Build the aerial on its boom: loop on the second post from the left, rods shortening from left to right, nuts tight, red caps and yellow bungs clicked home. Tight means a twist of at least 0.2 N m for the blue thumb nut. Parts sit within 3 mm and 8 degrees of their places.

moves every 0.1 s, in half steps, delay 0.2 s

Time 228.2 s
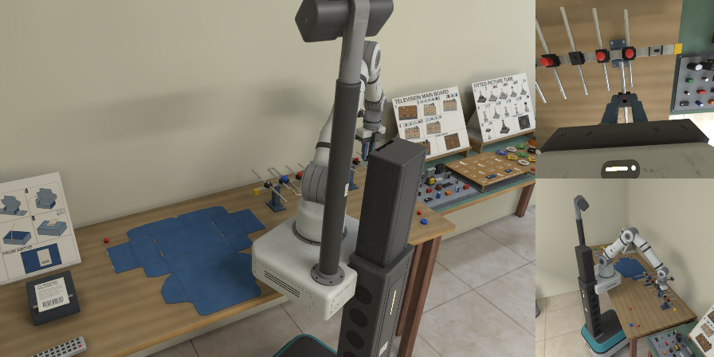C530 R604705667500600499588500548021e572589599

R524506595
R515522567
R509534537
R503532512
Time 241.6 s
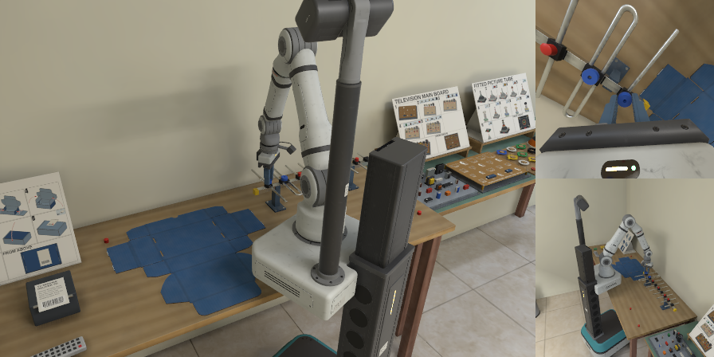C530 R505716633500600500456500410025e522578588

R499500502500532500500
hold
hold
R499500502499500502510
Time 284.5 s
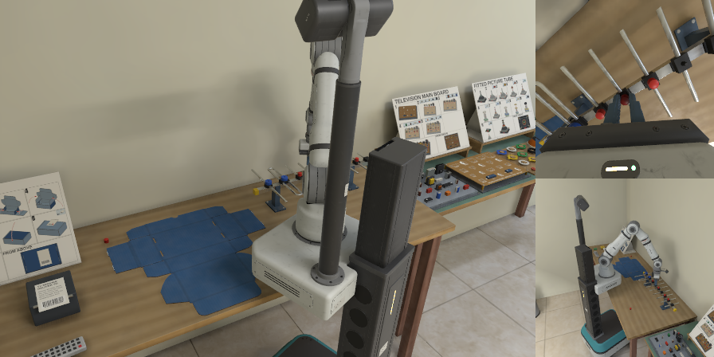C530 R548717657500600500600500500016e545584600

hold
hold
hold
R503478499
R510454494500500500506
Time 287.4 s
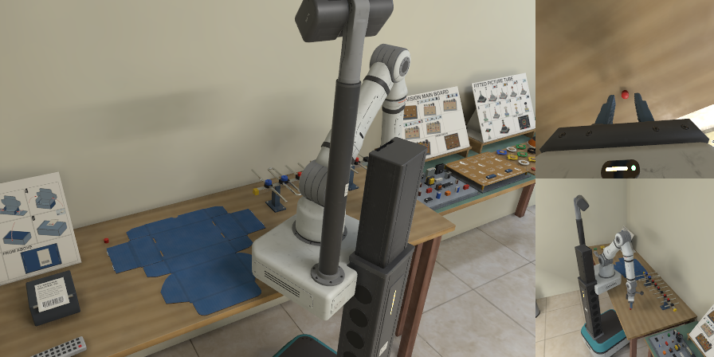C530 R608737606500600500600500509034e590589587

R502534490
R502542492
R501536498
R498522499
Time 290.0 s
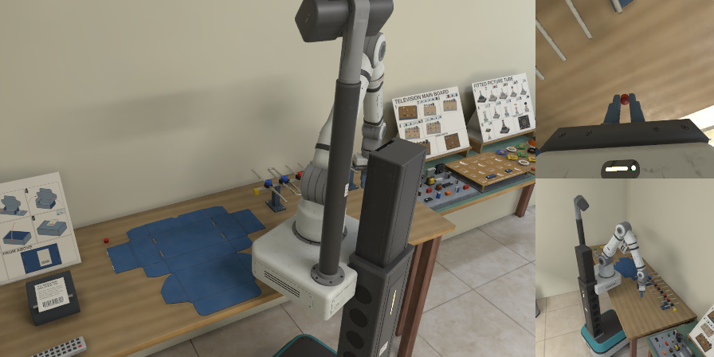C530 R595715629501600500599499510015e570578585

R446474596500498500500
R444482600
R446488601502498501500
R449494595
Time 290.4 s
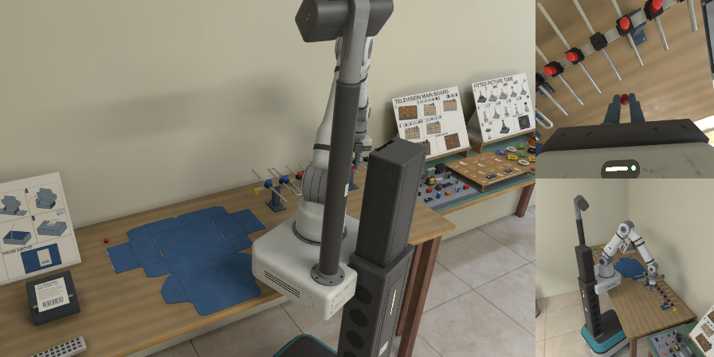C530 R584707648501600499599500511015e562579590

R460512572
R473530547
R487534523
R496524509
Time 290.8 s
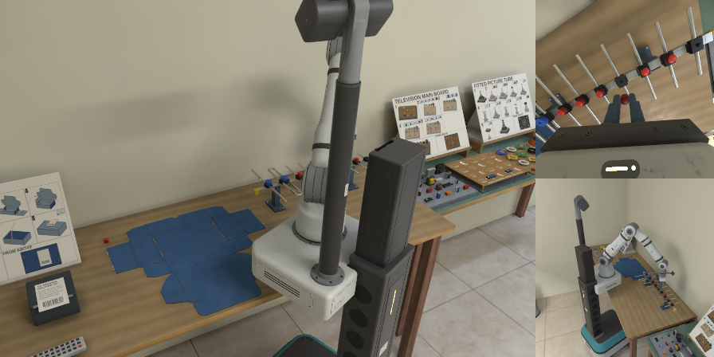C530 R574706667501600500599500512015e557585600

R500514500
R503508499
hold
R500502500
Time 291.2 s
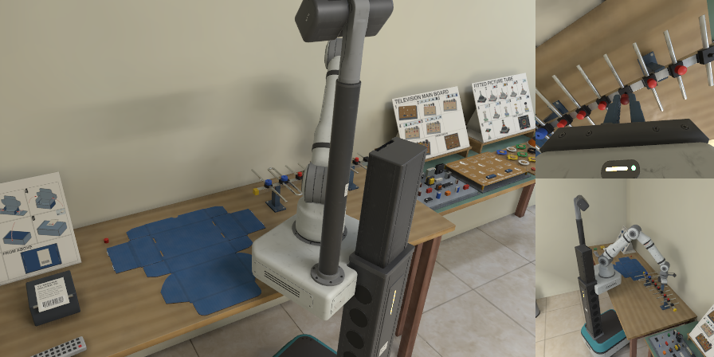C530 R572711670500600500599500512015e557589604

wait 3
R501504498
R502510496
R501512498
R500510500
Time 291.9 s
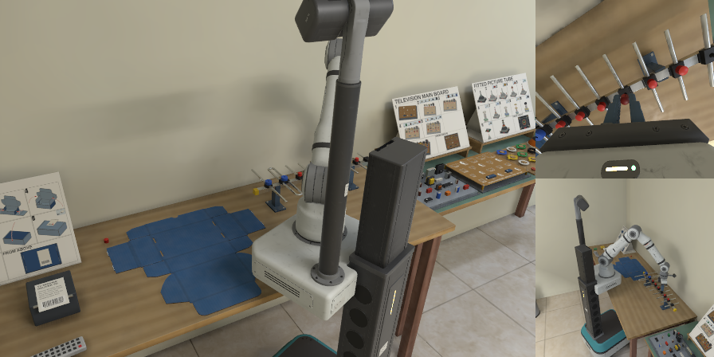C530 R573712670500600500599500512015e557589605

R500510500
R500512500
R501514498
R500516500
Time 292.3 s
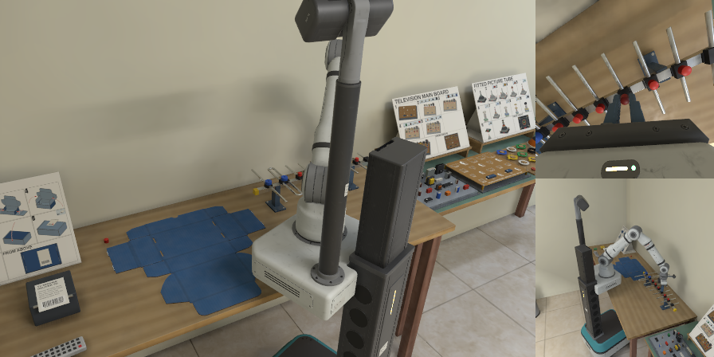C530 R573715670500600500599500512015e558590606

R500516500
R500516500
hold
hold
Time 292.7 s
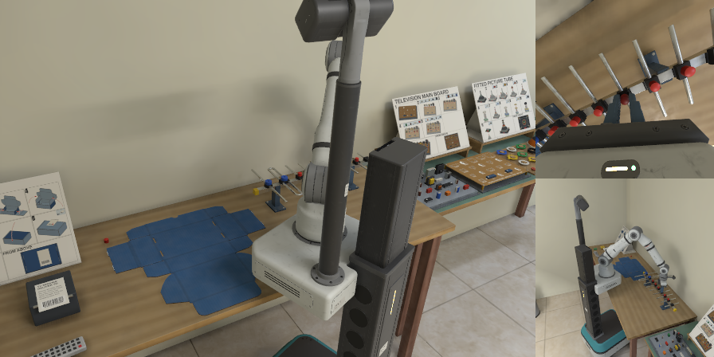C530 R573717670500600500599500512015e558591607

R500510500
R500506500
R500500500
R500494500
hold
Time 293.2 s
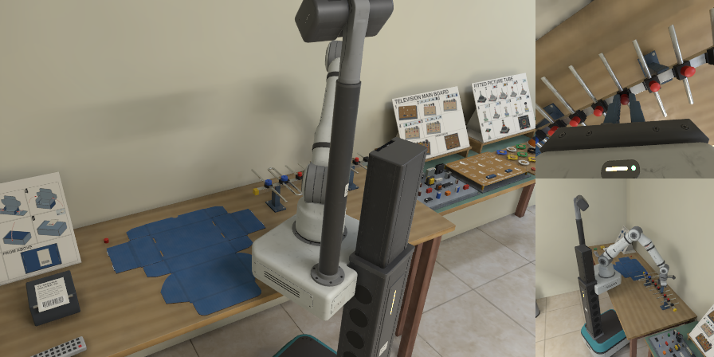C530 R573717670500600500599500512015e558591607

hold
R500494500500498500513
hold
R500494500500500500500
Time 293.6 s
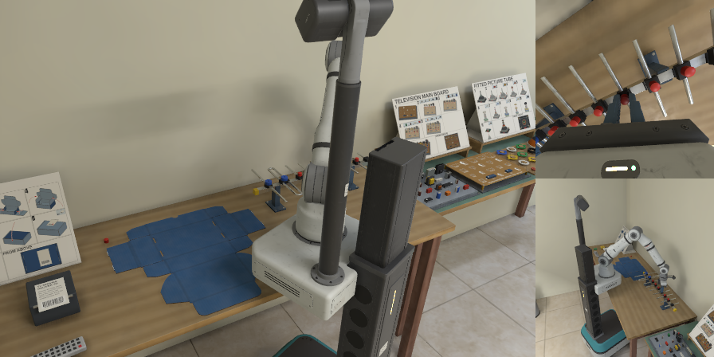C530 R573717670500600500599500512015e558591607

hold
hold
hold
hold
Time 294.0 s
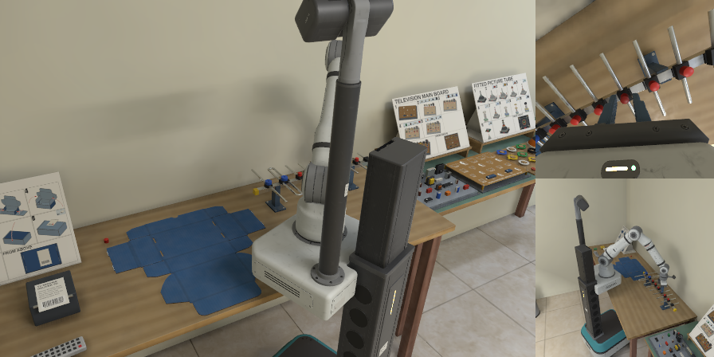C530 R573716670500600500599500513028e558591606

R496476498
R489454495500500500506
R462444482500498500500
R433452469
R408470461500496500500
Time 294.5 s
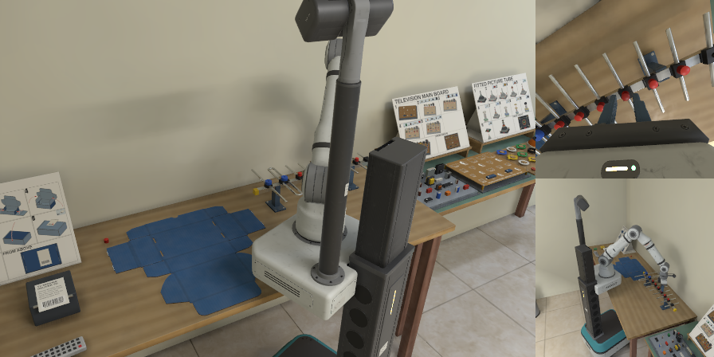C530 R572712669500600500599500513030e557588604

R396490453500494500500
R393502450499494502500
R393504450499496502500
R393502450499496502500
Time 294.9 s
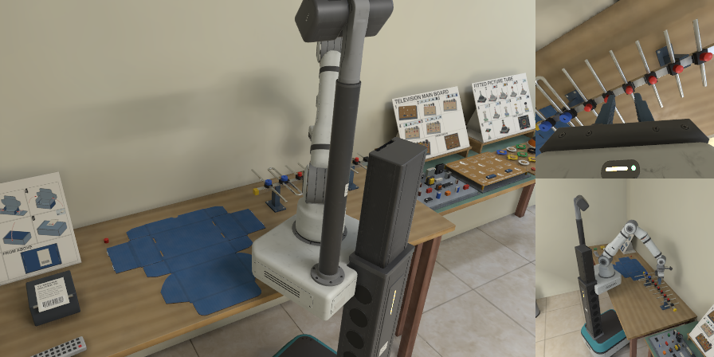C530 R555705662501600500599499516034e548581596

R392502452500494500500
R392502452
R392502452499496502500
R393502450499494502500
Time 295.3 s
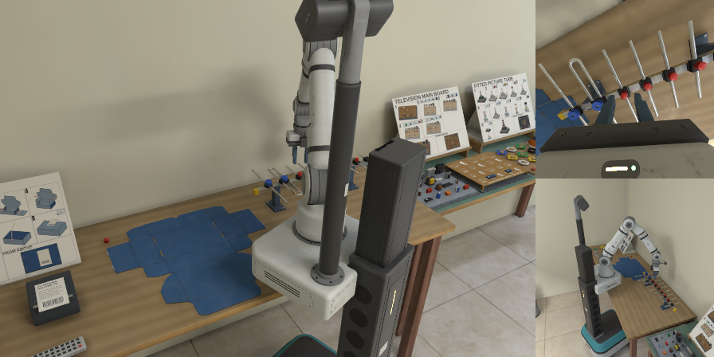C530 R533706652500600500598499519034e538577591

R392502452
R392502452499496502500
R392504452499494502500
R392504452
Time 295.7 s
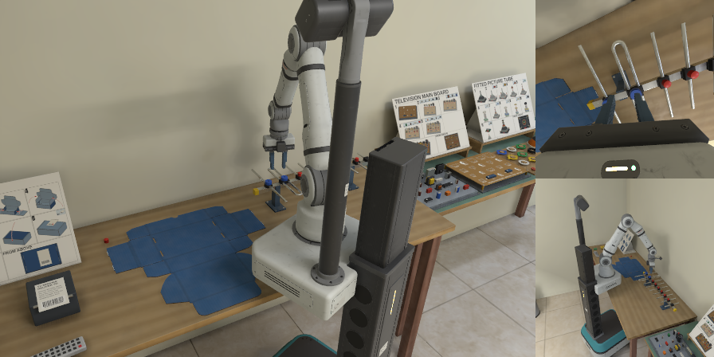C530 R511706642501600500598499522034e527575586

R392504452499496502500
R392506452499496502500
R392508452499494502500
R392512453500494500500
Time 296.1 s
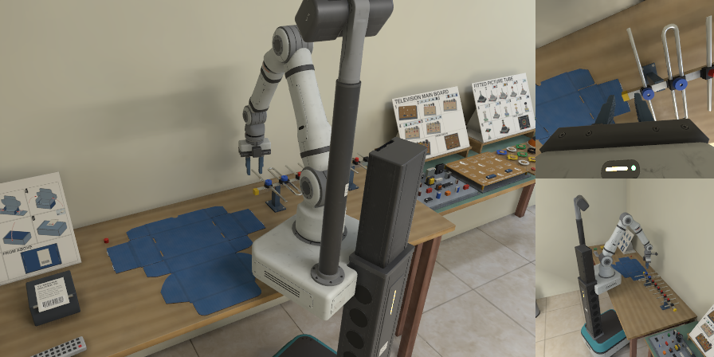C530 R489707632500600500597500525034e517575581

R391516453500494500500
R392518453
R392518452499496502500
R392516452499494502500
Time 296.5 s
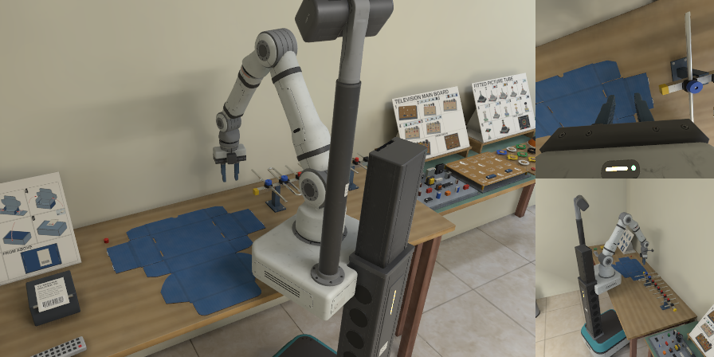C530 R466709622501600501596499529034e505578578

R391518453499494502500
R393518454499496502500
R394518452499496502500
R392518452499494502500
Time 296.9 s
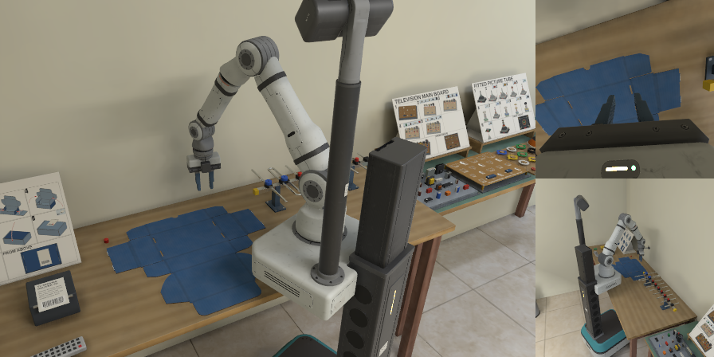C530 R444713612500600501595499532034e492584575

R392518452
R391518453499496502500
R394518452500496500500
R394518452500494500500
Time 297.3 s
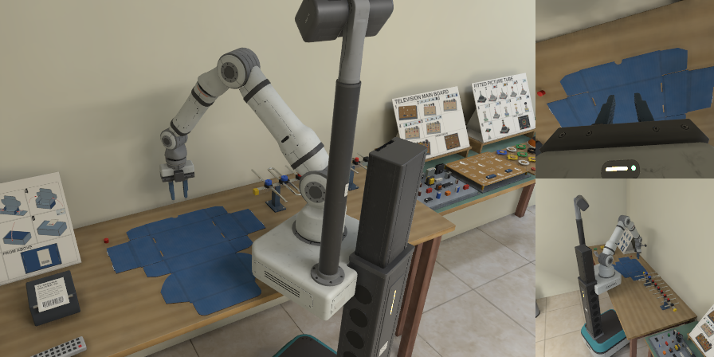C530 R422717602500600500594500535034e479591571

R392518452499494502500
R391518453499494502500
R391518453499496502500
R392518452499496502500
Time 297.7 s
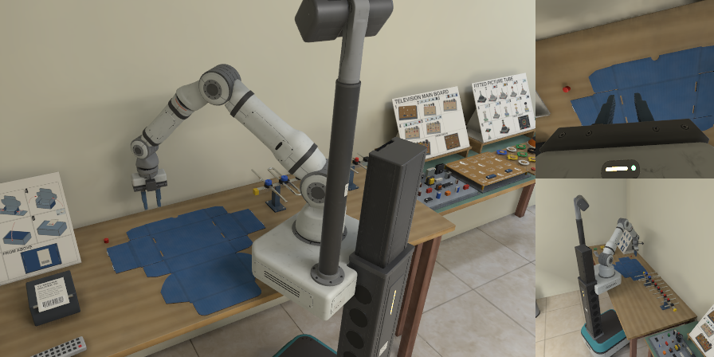C530 R400720592501600500592499539034e467602566

R394518452499496502500
R398524454500496500500
R407530458
R439544474501498503500
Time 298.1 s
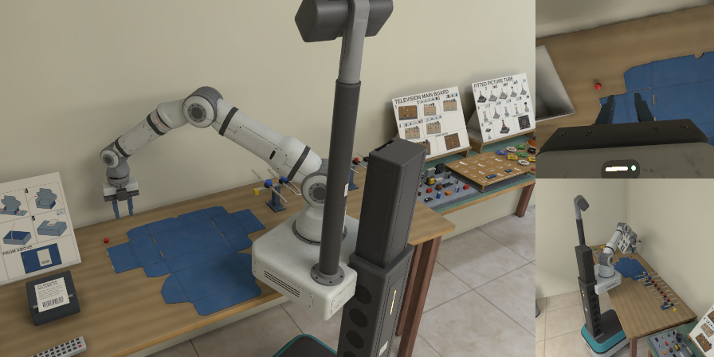C530 R378724582500600500591500541034e455618561

R476552489
R497542501
R502526501
R500512500
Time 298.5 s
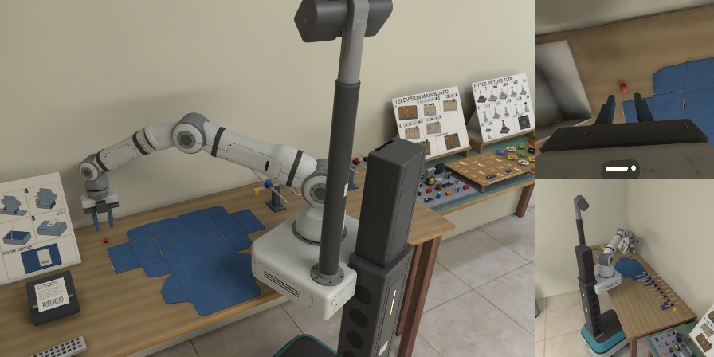C530 R365732577500600500590500543034e448635558

R500506500
hold
hold
hold
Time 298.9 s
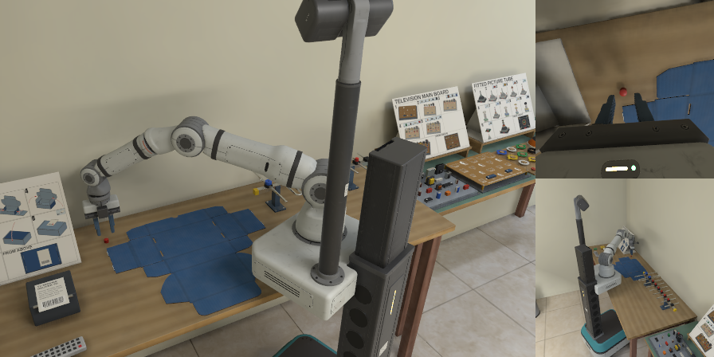C530 R365736577500600500590500543034e447637558

R502498501
hold
R500508500
R496526498
R495540497
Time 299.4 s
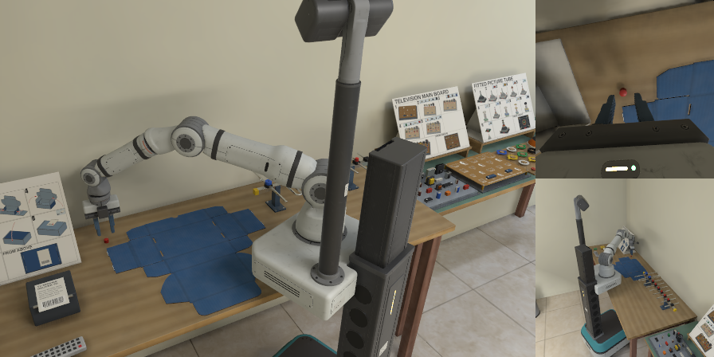C530 R365736577500600500590500543034e447637558

R496542498
R500530500
R502514501
R500502500500500500500
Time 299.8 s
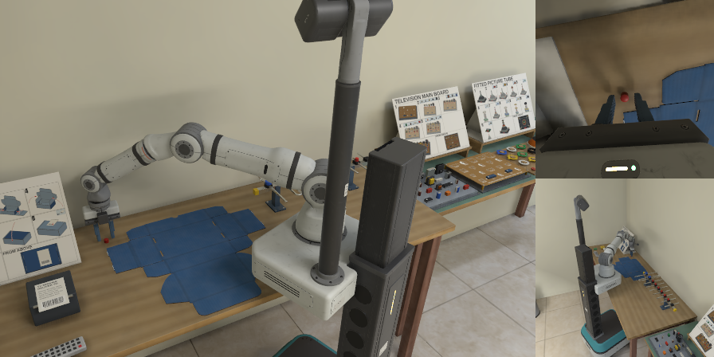C530 R364743576500600500590500543034e446643558

R500500500
R500500500500500500473
hold
hold
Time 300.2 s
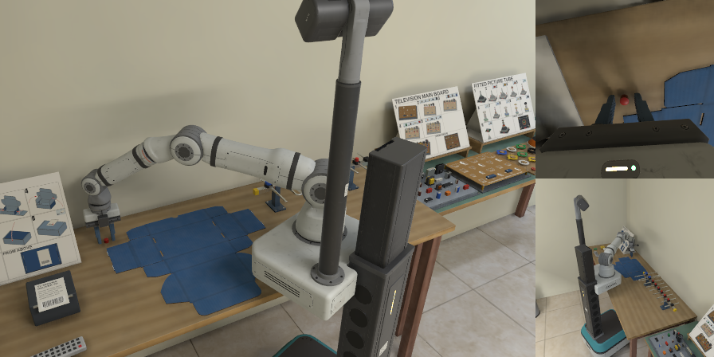C530 R364745577500600500590500543034e446644558

hold
hold
hold
hold
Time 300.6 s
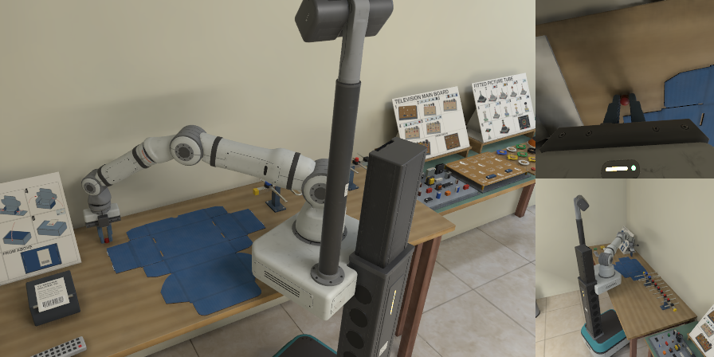C530 R365745577500600500590500543016e446644558

hold
R502478501
R507454503
R531430514
R561426526
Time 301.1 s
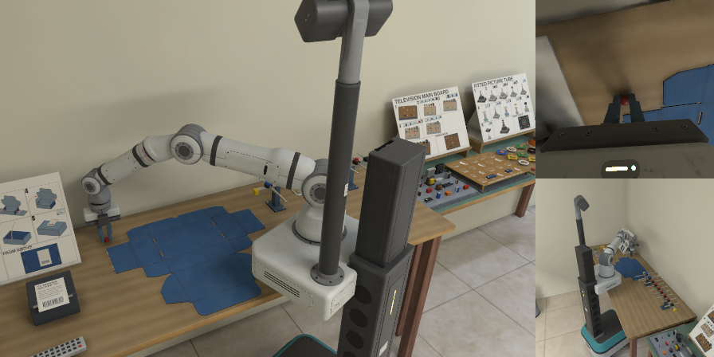C530 R365742577500600500590500543015e446643558

R591438543
R615458552
R627470560
R629470560499498497500
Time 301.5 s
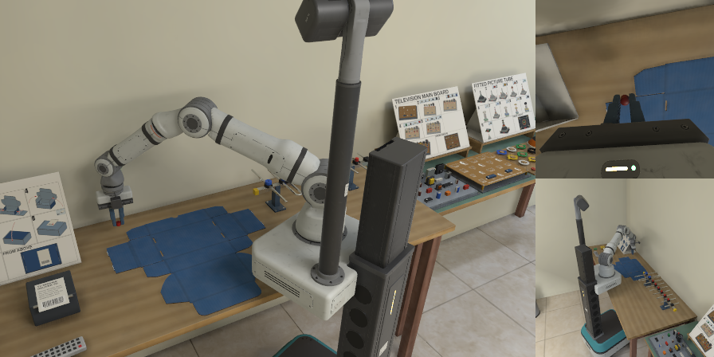C530 R378730583499600500590501543015e453623561

R628470558
R628472558
R627472560
R629472560
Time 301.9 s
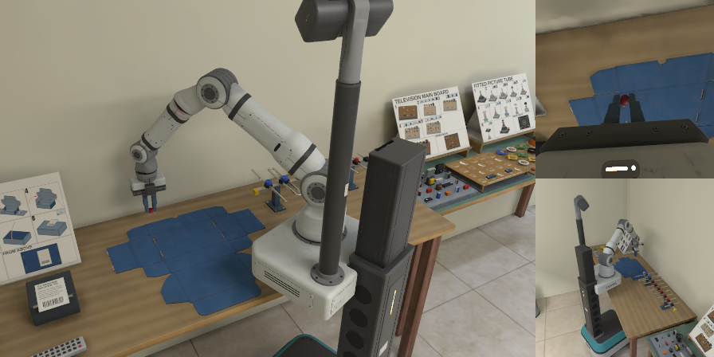C530 R404724595500600500590501544015e466604568

R627472560501498498500
R627472560
R627472560
R627472560
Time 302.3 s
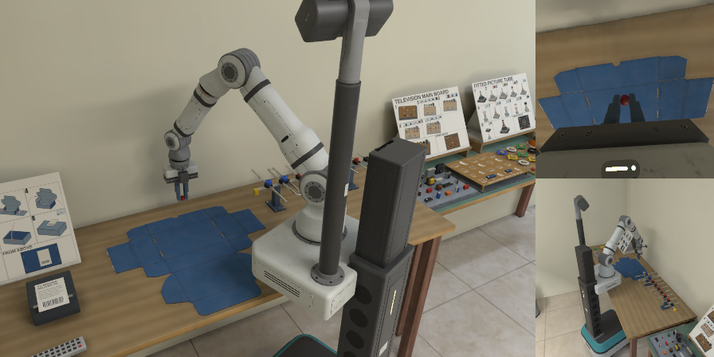C530 R430718607500600500590500544015e481591574

R627472560
R626474561
R626474561501498498500
R626476561
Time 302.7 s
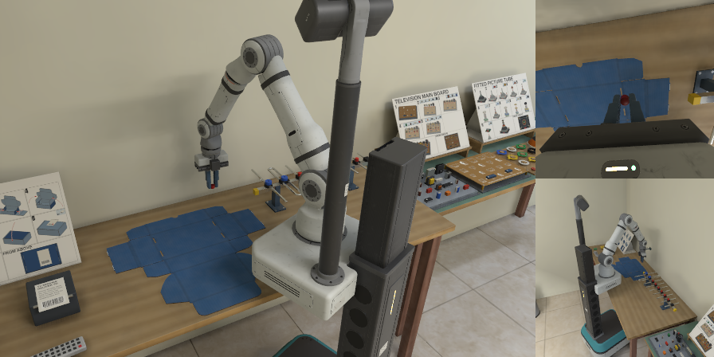C530 R456712619500600500590500544015e497582578

R627478560
R628484562
R628490562500498500500
R628494562
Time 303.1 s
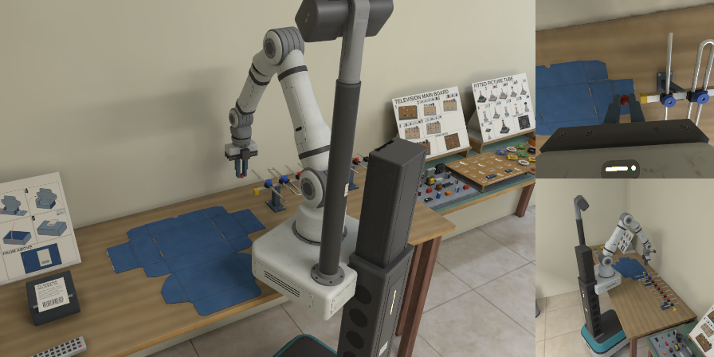C530 R482708631500600500589500545015e512577581

R628496562
R629496565
R629496565
R629498565501498498500
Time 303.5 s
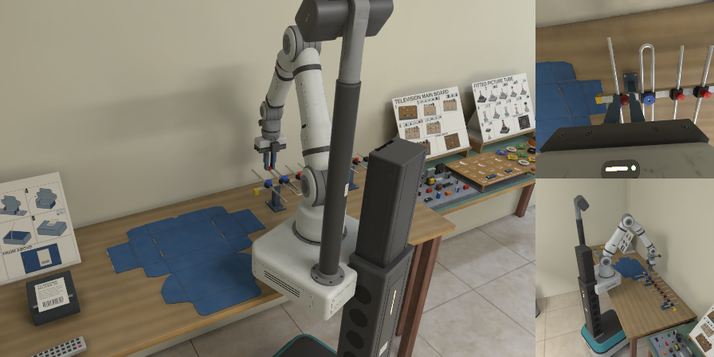C530 R509707643499600499589501546015e525576586

R629498563
R630498566
R630496566
R630498566
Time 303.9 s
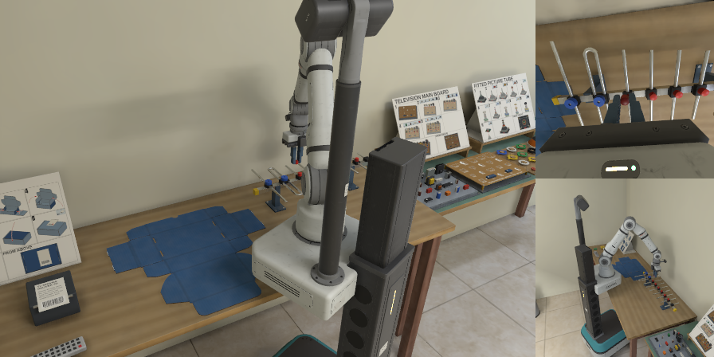C530 R535706655499600499588501547015e537578592

R629498563501498498500
R629498563
R630498566
R630498566
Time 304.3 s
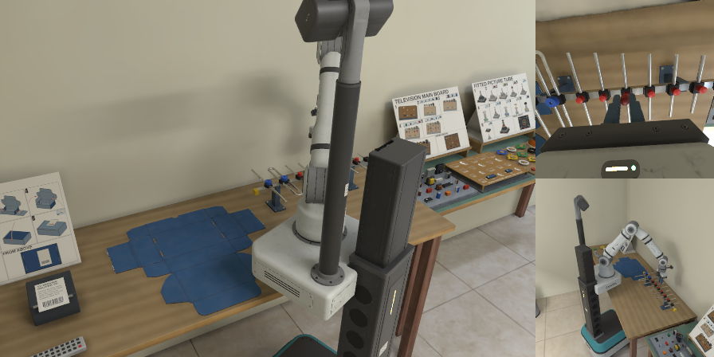C530 R561705667499600499588501547015e550583599

R631498564
R629498563501498498500
R622500560
R610506554
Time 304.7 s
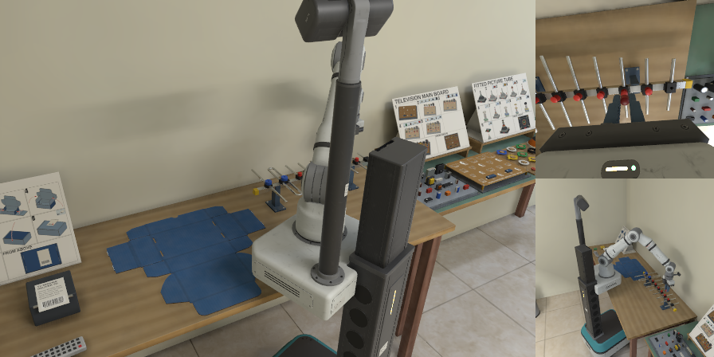C530 R588704680499600499588501547015e563592606

R581520538
R549534523
R521534512
R506524505
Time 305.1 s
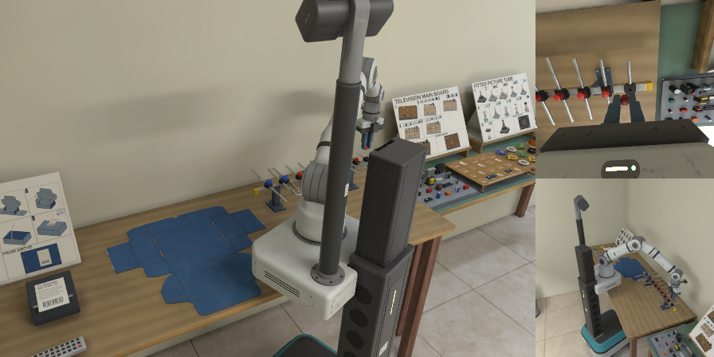C530 R608707689500600499588501548015e574604613

R502514501
R500508500
hold
hold
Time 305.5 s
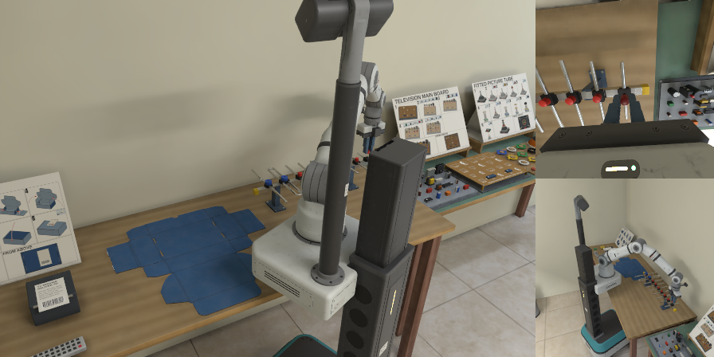C530 R610712690500600500588500548015e576609615

hold
R500506496
R501512494
R501512494
R501510498
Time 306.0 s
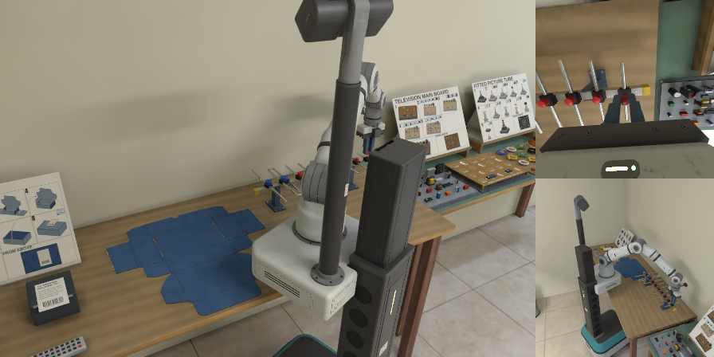C530 R610713690500600500588500548015e576609616

R500510500
R500512500
R500514500
R500518500
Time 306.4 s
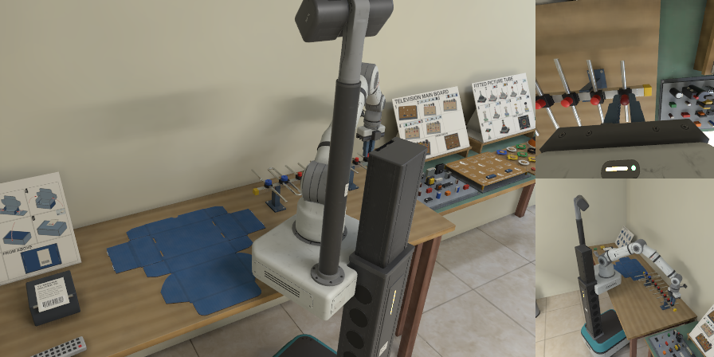C530 R610715689500600500588500548015e577610616

R500518500
R500518500
hold
hold
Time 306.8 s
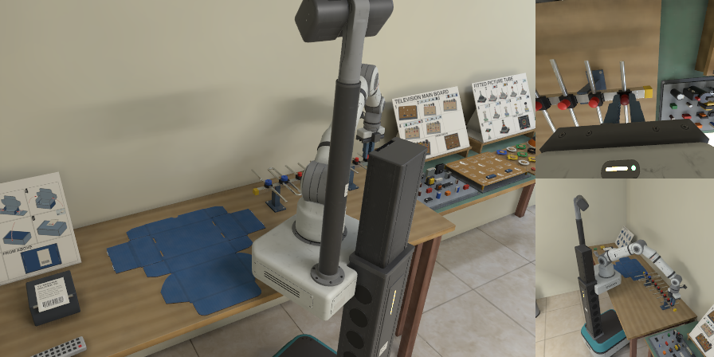C530 R610717689500600500588500548015e577611617

R498512499
R498506499
R498500499
R498496499
R498494499
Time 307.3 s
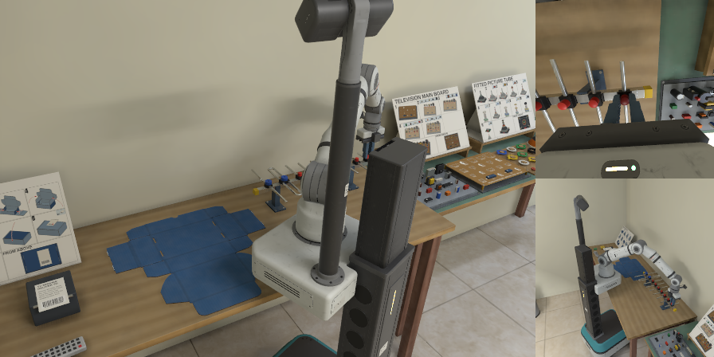C530 R610717689500600500588500548015e577611617

hold
hold
R498494499502500501513
hold
hold
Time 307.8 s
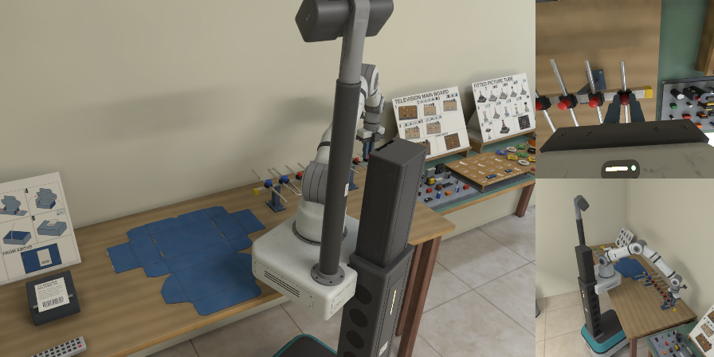C530 R610717689500600500588500548015e577611616

hold
hold
hold
hold
hold
